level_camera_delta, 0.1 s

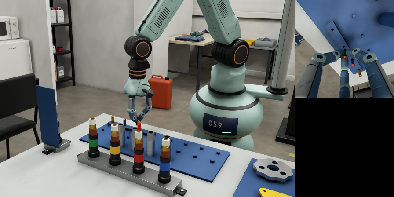R -31 401 981, -1 100 0, -100 -1 0, 5, tips 0 -10 146, 9 6 146, -9 5 146. Base. Camera 469, 1 32 95, 100 -2 0

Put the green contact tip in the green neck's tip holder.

R487471477500500500495t500507496i491495494m509495495 B500500500
